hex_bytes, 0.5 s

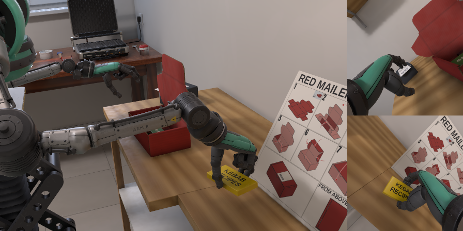R 98 463 780, 2 100 0, 84 -1 54, 53, tips 15 10 124, 23 78 125, 6 78 125, -10 42 56, -22 42 51. L -201 420 1396, 56 82 10, -81 57 -15, 73, tips 15 -3 125, 24 -91 126, 6 -91 125, -10 -40 67, -21 -39 59. Base. Camera 543, -3 36 93, 100 8 0

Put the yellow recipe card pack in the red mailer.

DDF7A672181080E46D9AE8008008008008008008008008008008008008008008008008008008008008003E7800800800800800800800800800800800800800800800800800800
